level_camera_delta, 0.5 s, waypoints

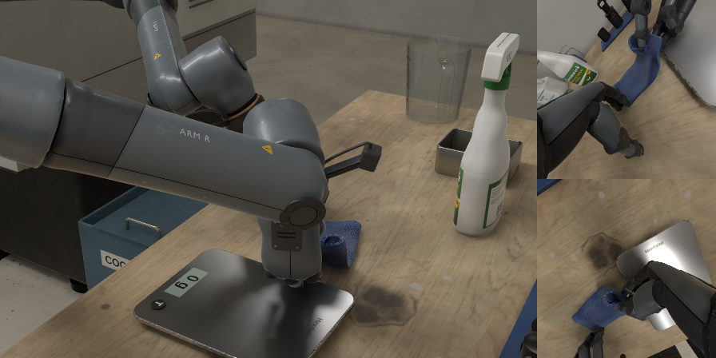R 47 485 759, 14 53 83, -8 85 -53, 2, tips 17 38 123, 24 57 124, 6 57 124, -14 43 57. L 8 509 905, -7 98 20, -95 -13 30, 76, tips 17 0 124, 28 -92 125, 6 -93 125, -17 -93 121. Camera 536, 0 45 89, 100 1 0

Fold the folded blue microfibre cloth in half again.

R499502493500500500498t500505498i500497499m500498499r500500500 L500502500500500501501t500500500i501500500m500500500r500500500
